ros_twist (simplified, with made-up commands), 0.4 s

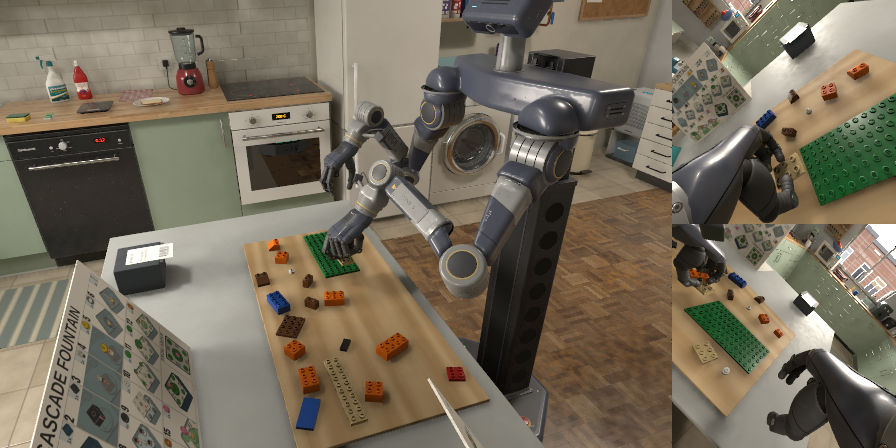R 382 -261 127, 0 0 -100, 98 21 0, 48, tips 15 15 124, 24 78 125, 6 78 125, -10 40 67, -22 39 60. L 468 31 66, -2 1 -100, -99 -11 2, 11, tips 18 -28 107, 18 -63 108, 6 -45 63, -10 -43 56, -22 -41 51. Base. Camera 767 972 699, -25 -84 -47, -95 30 -3

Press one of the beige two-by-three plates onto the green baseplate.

right_twist: {linear: {x: 0.000, y: -0.001, z: 0.000}, angular: {x: 0.00, y: 0.00, z: 0.00}}
right_gripper: {position: 0.048}
right_thumb: {thumb_x: 0.000, thumb_y: 0.000, thumb_z: 0.000}
right_index: {index_x: 0.000, index_y: 0.000, index_z: 0.000}
right_middle: {middle_x: 0.000, middle_y: 0.000, middle_z: 0.000}
right_ring: {ring_x: 0.000, ring_y: 0.000, ring_z: 0.000}
right_little: {little_x: 0.000, little_y: 0.000, little_z: 0.000}
left_twist: {linear: {x: 0.008, y: -0.145, z: -0.057}, angular: {x: -0.01, y: 0.01, z: -0.20}}
left_gripper: {position: 0.000}
left_thumb: {thumb_x: 0.000, thumb_y: 0.000, thumb_z: 0.000}
left_index: {index_x: 0.000, index_y: 0.000, index_z: 0.000}
left_middle: {middle_x: 0.000, middle_y: 0.000, middle_z: 0.000}
left_ring: {ring_x: 0.000, ring_y: 0.000, ring_z: 0.000}
left_little: {little_x: 0.000, little_y: 0.000, little_z: 0.000}
cmd_vel: {linear: {x: 0.000, y: 0.000}, angular: {z: 0.000}}
